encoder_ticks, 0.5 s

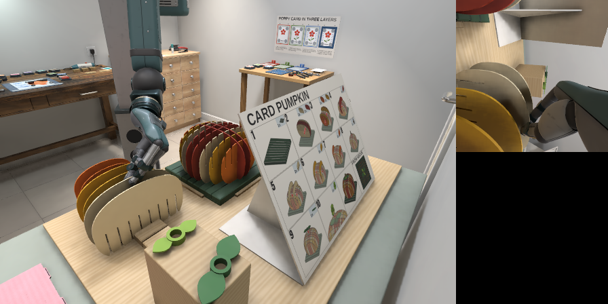R joints 93 85 73 -42 -57, -2 -701 966, -54 -54 -65, 62 -77 12, 0, tips 15 41 125, 17 54 126, 6 44 70. Torso joints 941. Base. Camera 104 -1142 1246, 16 87 -47, 98 -18 1
3111,3021,2873,1575,1403,0,15,41,125,17,54,126,6,44,70,941,0,0,2048

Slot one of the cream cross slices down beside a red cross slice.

3112,2896,2989,1583,1402,0,16,47,122,17,47,124,7,45,66,941,0,0,2048
